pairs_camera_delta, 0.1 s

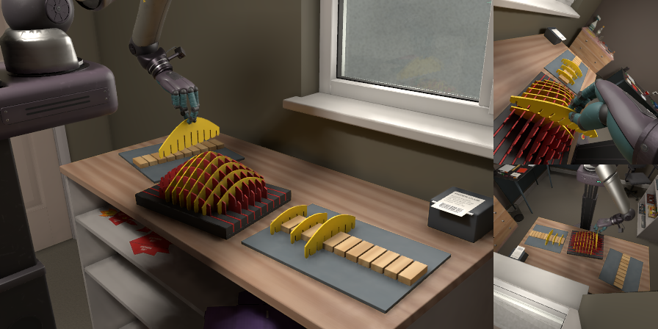R -155 -125 1410, 15 95 28, 75 7 -65, 0, tips 14 40 124, 24 53 126, 6 54 125, -10 42 56, -22 41 51. Base. Camera 632, -4 -93 -37

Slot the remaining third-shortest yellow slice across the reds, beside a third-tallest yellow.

position x=-11 y=+19 z=+19 rotation rx=+0.0 ry=-0.3 rz=+0.0 grip=+1 thumb thumb_x=+2 thumb_y=+13 thumb_z=-5 index index_x=-2 index_y=-7 index_z=-3 middle middle_x=+0 middle_y=-5 middle_z=-2 ring ring_x=+0 ring_y=-1 ring_z=+0 little little_x=+1 little_y=-1 little_z=+0 | base forward=+0 left=+0 turn_left=+0.0
